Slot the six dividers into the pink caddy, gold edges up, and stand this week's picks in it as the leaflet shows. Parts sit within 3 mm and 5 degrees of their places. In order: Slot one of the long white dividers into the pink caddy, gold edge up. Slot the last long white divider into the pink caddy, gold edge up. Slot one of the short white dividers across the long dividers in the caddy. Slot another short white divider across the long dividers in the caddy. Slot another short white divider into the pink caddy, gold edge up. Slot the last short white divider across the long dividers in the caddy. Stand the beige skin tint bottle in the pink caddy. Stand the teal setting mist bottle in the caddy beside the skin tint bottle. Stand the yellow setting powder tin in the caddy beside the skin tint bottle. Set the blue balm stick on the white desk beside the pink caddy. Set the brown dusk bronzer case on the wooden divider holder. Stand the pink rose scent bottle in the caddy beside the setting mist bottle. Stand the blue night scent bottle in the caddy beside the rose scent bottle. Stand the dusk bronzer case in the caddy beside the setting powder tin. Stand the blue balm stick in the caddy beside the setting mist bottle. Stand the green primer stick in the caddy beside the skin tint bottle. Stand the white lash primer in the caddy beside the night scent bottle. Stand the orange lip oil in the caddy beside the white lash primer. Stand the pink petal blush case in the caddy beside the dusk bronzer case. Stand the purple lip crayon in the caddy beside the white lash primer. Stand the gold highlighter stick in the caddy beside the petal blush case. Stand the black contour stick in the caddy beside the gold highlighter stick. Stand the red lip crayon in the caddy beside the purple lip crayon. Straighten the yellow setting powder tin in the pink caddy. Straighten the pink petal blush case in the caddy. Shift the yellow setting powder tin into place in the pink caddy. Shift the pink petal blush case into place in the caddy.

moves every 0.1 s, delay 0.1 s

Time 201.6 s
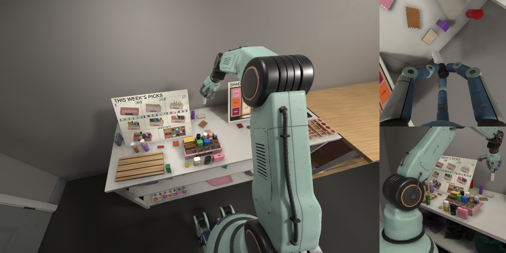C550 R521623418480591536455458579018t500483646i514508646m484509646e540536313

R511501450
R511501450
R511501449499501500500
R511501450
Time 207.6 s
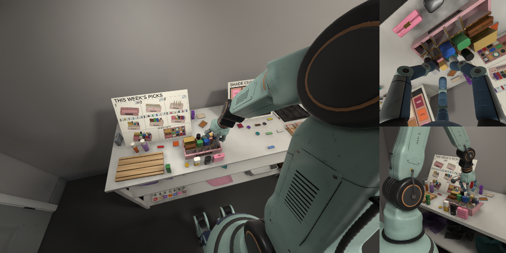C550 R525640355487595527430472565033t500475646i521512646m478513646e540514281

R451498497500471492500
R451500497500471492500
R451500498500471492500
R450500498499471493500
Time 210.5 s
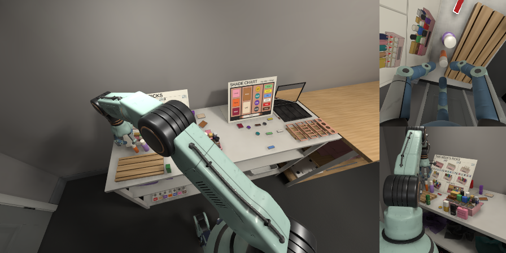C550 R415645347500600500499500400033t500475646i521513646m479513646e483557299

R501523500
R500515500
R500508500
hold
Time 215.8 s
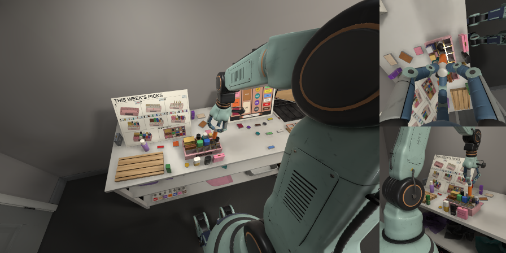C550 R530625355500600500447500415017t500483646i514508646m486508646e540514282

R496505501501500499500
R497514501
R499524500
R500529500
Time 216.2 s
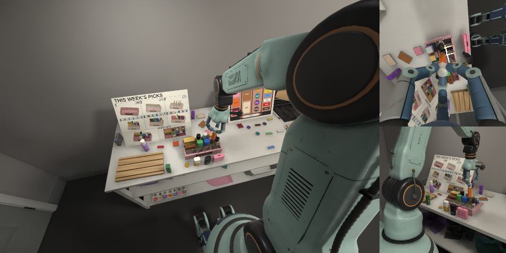C550 R528630355501600501447501415017t500483646i514508646m486508646e539515284

R500531500
R500531500
R500529500
R500523500
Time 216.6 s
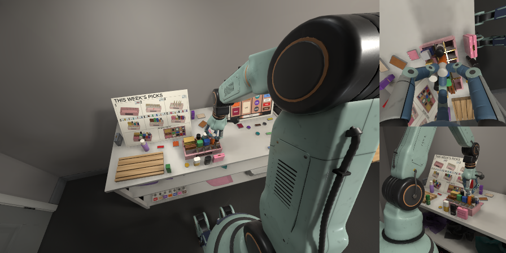C550 R528642355501600501447501415017t500483646i514508646m486508646e538519291

R500516500
R500508500
hold
hold
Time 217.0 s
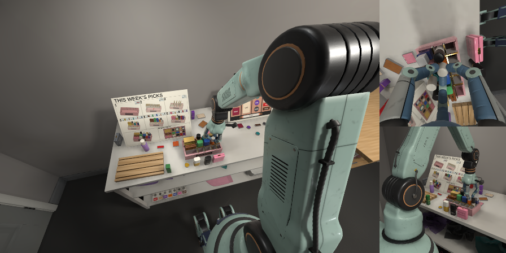C550 R528649355501600501447501415017t500483646i514508646m486508646e537522296

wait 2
Rt500504498i495497498m505497498
Rt500501500i499500500m501500500
Rt500498500i502501500m498501500
Rt500496500i503502500m497502500
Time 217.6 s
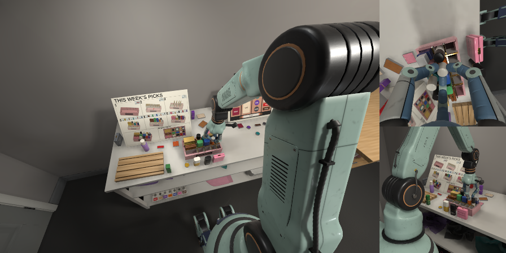C550 R528649355501600501447501415019t500482646i515508647m485509647e537522296

hold
Rt500499500i502501500
Rt500499500
Ri501501500m499500500
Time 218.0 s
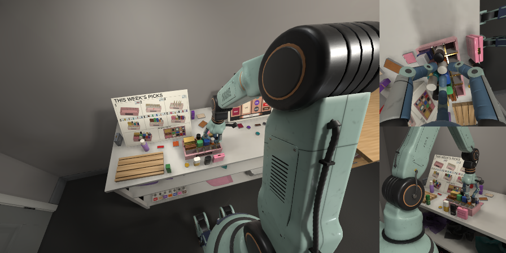C550 R528649355501600501447501415025t500479646i518510647m482510647e537522296

hold
hold
hold
hold
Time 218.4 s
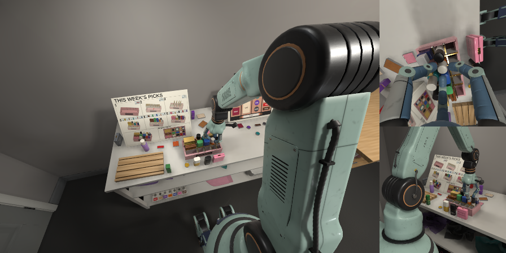C550 R528649355501600501447501415026t500479646i518511647m482510647e537522296

hold
hold
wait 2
R503490495500503500500t500495500i505503500m495503500
R506482489500507500500
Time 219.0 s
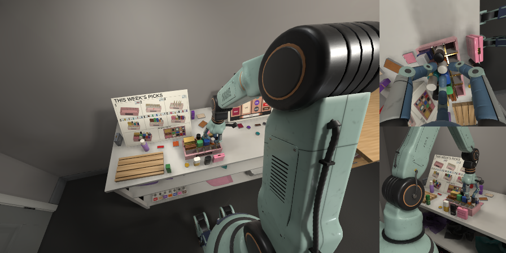C550 R528649355501600501447501415026t500479646i518511647m482510647e537522296

R511486481500516500500
R516495474500524501500
R518501471499527501500
R518504471499527500500
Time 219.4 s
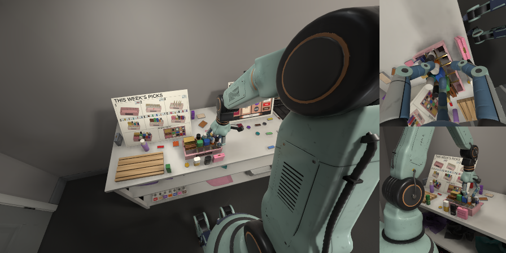C550 R533644347500600502429501429037t500474646i523513647m477513647e540517287

R516510475499526500500
R512516480499524500500
R507517488499519500500
R503514496500513500500
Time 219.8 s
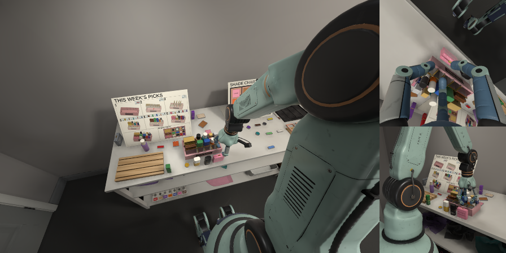C550 R540648336500600500408500462037t500474646i523513647m477513647e542515284

R501509499500507500500
R500504499
R500501500500501500500
hold
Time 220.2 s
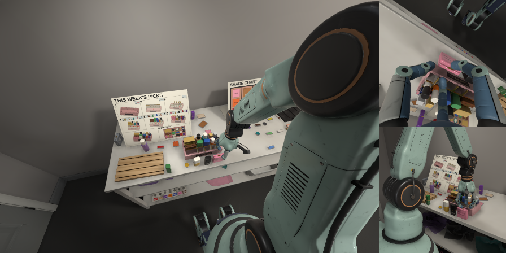C550 R541652335500600500404500474037t500474646i523513647m477513647e542516286

hold
hold
hold
R499510499
R499519499
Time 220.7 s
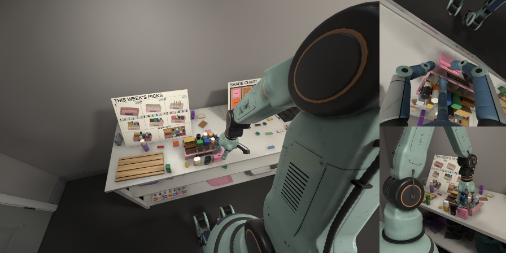C550 R541652335500600500403500474037t500474646i523513647m477513647e542516286

R499519500
R500514500
R500507500
hold
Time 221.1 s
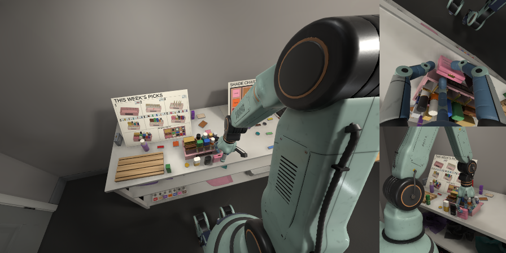C550 R541659335500600500403500474037t500474646i523513647m477513647e541520292

R500500500
hold
Rt500504500i496497500m505498500
hold
Rt500504500i495497500m505497500
Rt500504500i495498500m505497500
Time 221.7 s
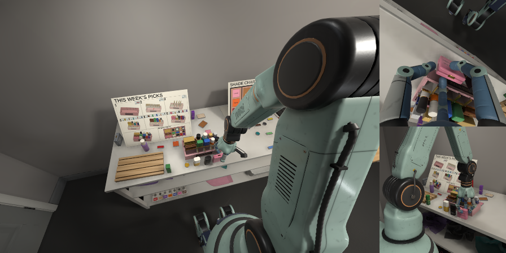C550 R541660335500600500403500474031t500477646i521512647m480512647e541520293

Rt500504500i495498500m505497500
Rt500504500i495497500m505497500
Rt500504500i499500499m501500499
Rt500501499i496498498m504498498
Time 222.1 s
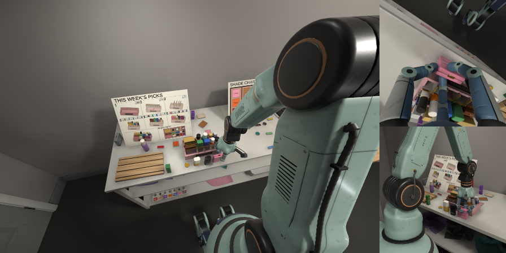C550 R541660335500600500403500474022t500481646i517510647m484509647e541520293

Rt500504498i492496496m508495496
Rt500507496i488493494m512493494
R500497500i488494494m512494494
R499483500
R498467500
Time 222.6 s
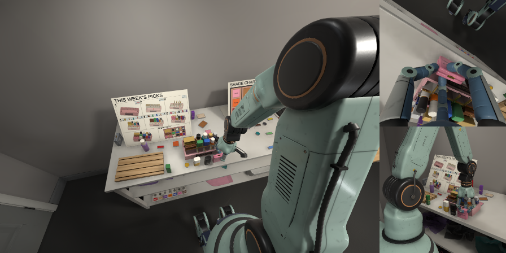C550 R541659335500600500403500474019t500482646i516508646m485508646e541520293

R495456500
R489452501
R477457504499501500500
R465467507
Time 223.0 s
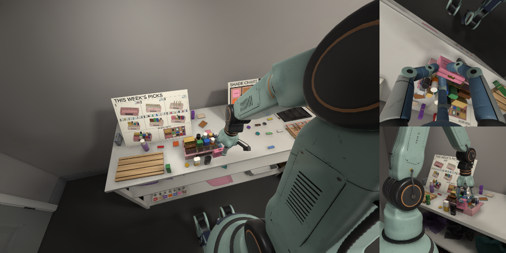C550 R538642335500600501403500474019t500482645i516508646m485508646e542513278

R456482509499501500500
R450494510500501500500
R450501510
R453503509500501501500
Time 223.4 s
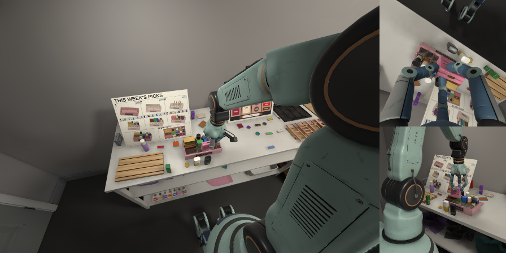C550 R520633339501600500403501476019t500482645i516508646m485508646e539512276

R465506507
R477508504
R489507502
R496503501
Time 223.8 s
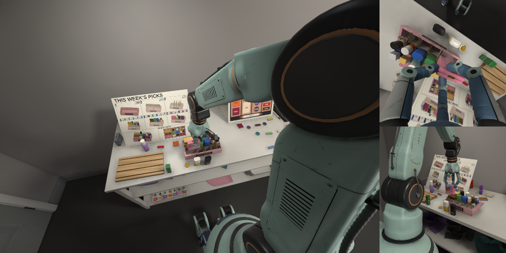C550 R504635341500600500403500477019t500482645i516508646m485508646e533515282

R498501500
Rm513495494
hold
R501500500
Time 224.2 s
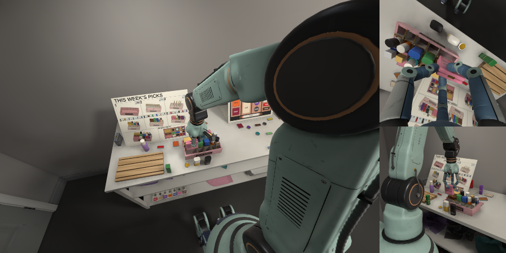C550 R503636342500600500403500477019t500482645i516508646m485508646e532516283

hold
Ri488496494
hold
hold
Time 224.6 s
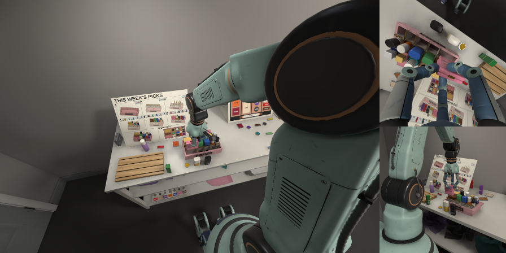C550 R503636342500600500403500477019t500482645i516508646m485508646e532516283

R500502500500501502500
R500506501500501504500
R501515501
R501525501
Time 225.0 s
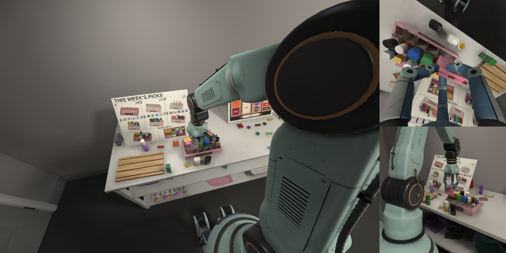C550 R503637342497600500403497477019t500483645i516509646m485508646e533516283

R500530500
R500530500
R500524500
R500518500
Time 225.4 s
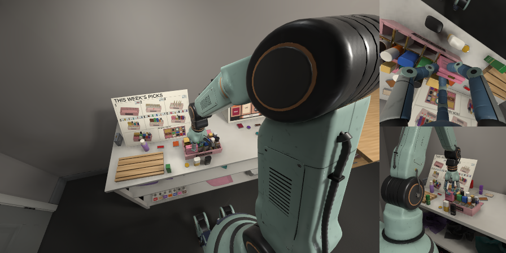C550 R503649342496600500403496478019t500483645i516509646m485508646e530520290

R500509500
R500503500
hold
hold
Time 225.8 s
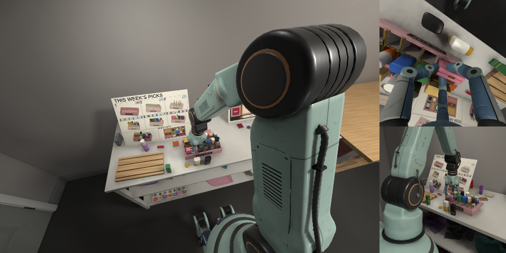C550 R503654342496600500403496478019t500483645i516509646m485508646e528522293

Rt500504498i490497496m510497495
Rt500502500i497499499m503499499
Rt500499500i501501500m499500500
Rt500497500i503501500m497501500
Rt500497500i502501500m498501500
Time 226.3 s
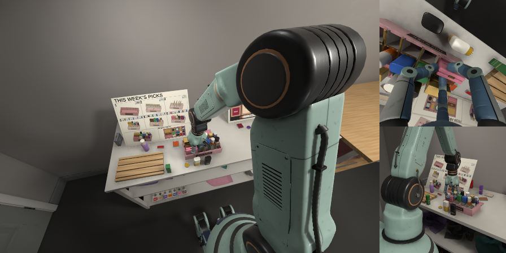C550 R503654342496600500403496478021t500482646i517509647m484509647e528522293

Rt500498500
Rt500498500i501501500m498502500
Rt500498501i501501500
Ri501501500
Ri501501500m499501500
Rt500499500
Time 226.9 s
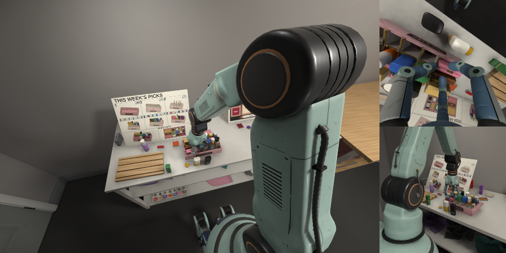C550 R503654342496600500403496478030t500477646i520512647m480512647e528522293

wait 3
R500483501t500495500i504502500m496502500
R501467505
R503466519499500501500
R505473537499500502500t500499500
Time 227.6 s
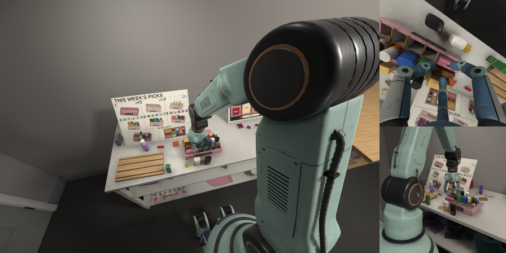C550 R503647343496600500403496478037t500473646i523513647m478513647e530519289

R507486549499500504500
R508496553499499504500
R508499554499499504500
R507500554499500504500
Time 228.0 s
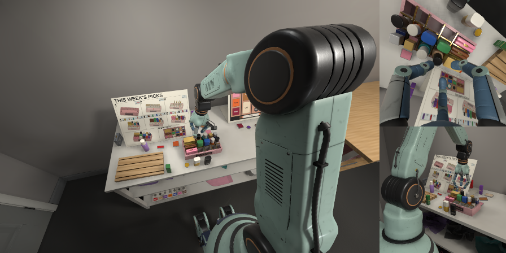C550 R505640359492600499403492478039t500472646i524514647m476514647e532523297

R507500553499500505500
R508500554500499505500
R508500554500499504500
R508500554500500504500
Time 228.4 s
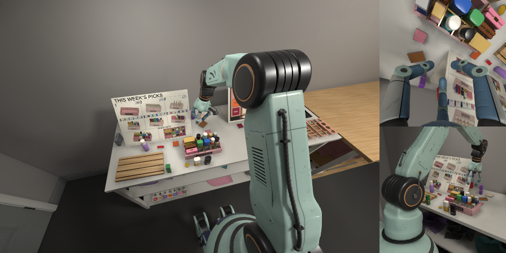C550 R509640385485599496404484477039t500472646i524514647m476514647e533536312

R507500555500500505500
R505502553500500504500
R496511546500500502500
R485519535
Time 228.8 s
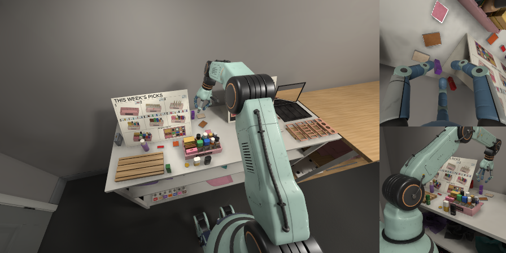C550 R512640409479598494405478476039t500472646i524514647m476514647e535557328

R481521519
R483517506
R489510500
R494504500
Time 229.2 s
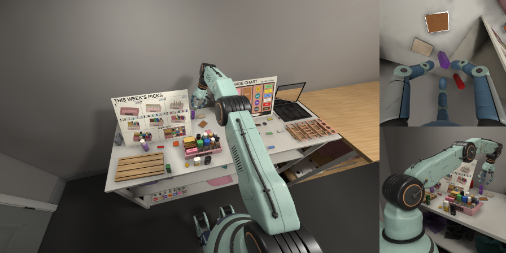C550 R505648418479598494405478477039t500472646i524514647m476514647e532579336

hold
hold
R500500500
hold
hold
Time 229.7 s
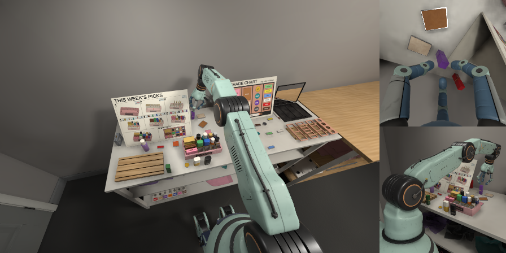C550 R504650418479598494405478477039t500472646i524514647m476514647e531579336

R500512501
R499522502500499501500
R499523501
R500516501
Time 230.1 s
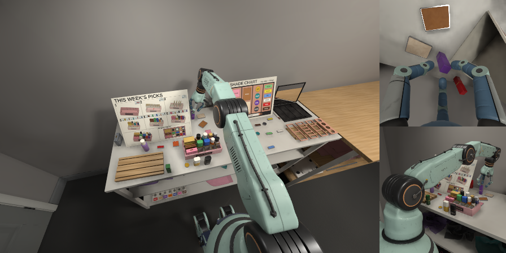C550 R503654418478597494406477476039t500472646i524514647m476514647e531582336

R500509500
hold
hold
Rt500503501i498499501m502499501
hold
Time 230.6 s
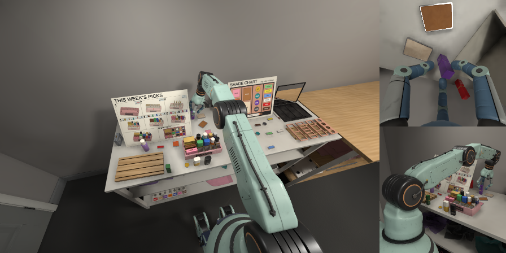C550 R503659418478597494406477476039t500472646i524514647m476514647e531584337

hold
Rt500503501i498499501m502499501
Rt500503501i498499501m502499501
Rt500503501i498499501
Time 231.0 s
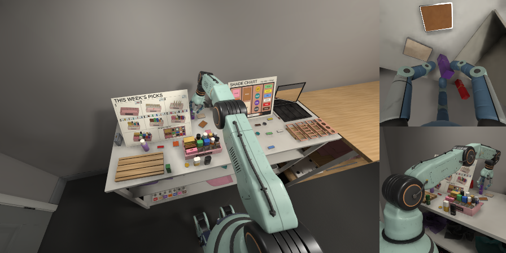C550 R503659418478597494406477476034t500475648i522513648m478513648e531584337

Rt500505500i497498500m503498500
Rt500505499i496498499m504498499
Rt500506498i496498499m504498499
Rt500506498i496498499m504498499
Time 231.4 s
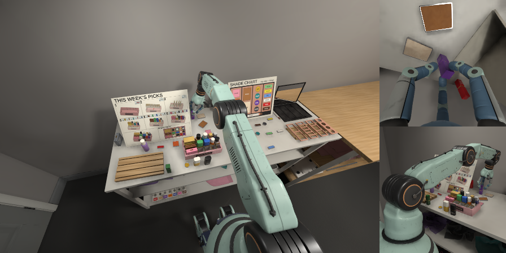C550 R503659418478597494406477476026t500481648i519511648m481511648e531584337

Rt500504499
Ri496499500
R500497500500501499500m503499499
R501482499500505499500i497499499
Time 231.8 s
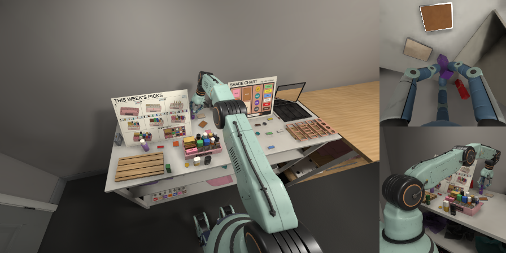C550 R503659418478597494406477476020t500486646i518510648m482510648e531584337

R501466497500511498500
R504455491500518497500
R507452483499523497500
R513457472499526497500
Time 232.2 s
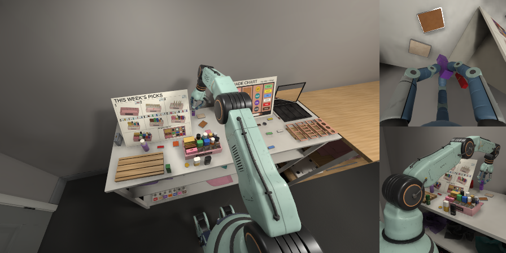C550 R504647416480598498402480491020t500486646i517509648m482509648e531570333

R518468462499527497500
R521481455500527498500
R522492451500526498500
R523498450499526499500
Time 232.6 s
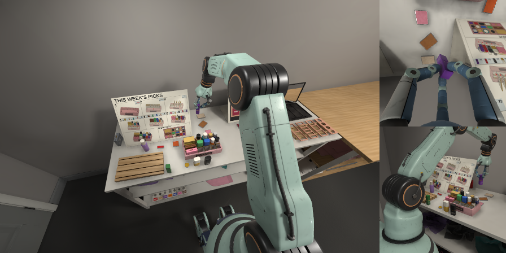C550 R511632402484599505406483530020t500486646i517509648m482509648e534541317

R523501449499527499500
R524502449500527499500
R524501449500526500500
R523501449501526501500
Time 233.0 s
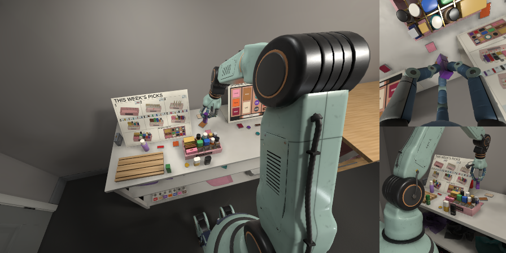C550 R522631380488599512426483565020t500486646i517509648m482509648e538524298

R523501450501526501500
R523501452501525501500
R521502454501524501500
R516503464501519501500
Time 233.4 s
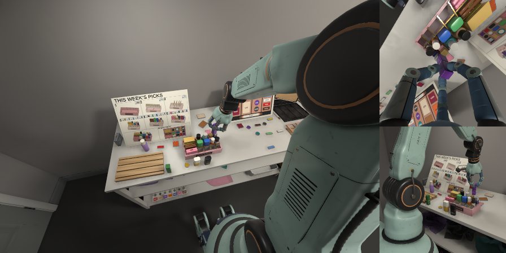C550 R532631359492598519456479588020t500486646i517509648m482509648e542513280

R511503476500513501500
R506502487500508501500
R502501495
hold
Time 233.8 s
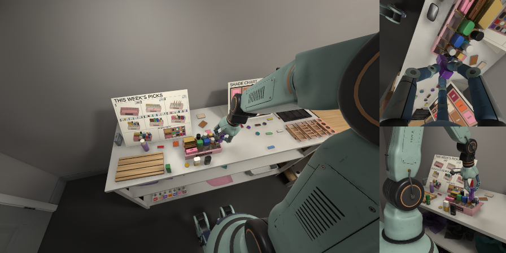C550 R538632347494597522477477595020t500486646i517509648m482509648e543510270

hold
hold
hold
hold
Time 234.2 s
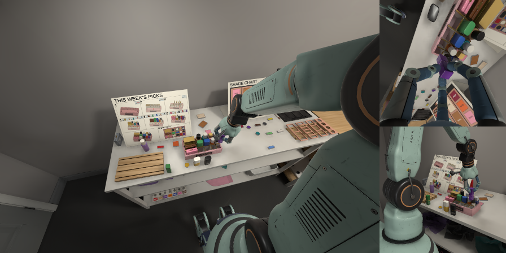C550 R538632347495597522477477595020t500486646i517509648m482509648e543510270

hold
hold
R501501501500502499500
R501504502500503499500
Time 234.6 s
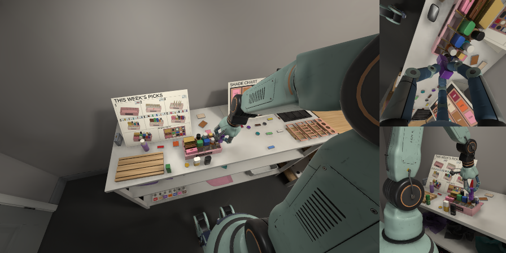C550 R538632347495597522477477595020t500486646i517509648m482509648e543510270

R500513502
R500523501
R500528500
R500528500
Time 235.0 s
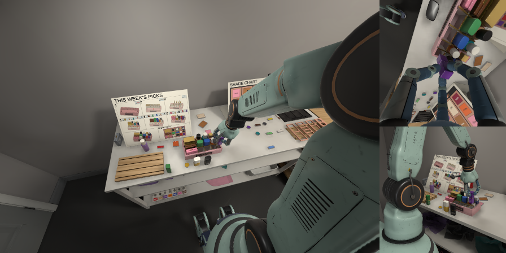C550 R538640348496597522480478595020t500486646i517509648m482509648e542512275

R500527500
R500526500
R500521500
R500515499
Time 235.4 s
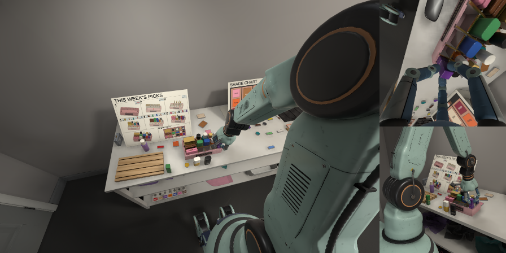C550 R538651347496597522479478595020t500486646i517509648m482509648e542516285

R500507499
R500502500
hold
hold
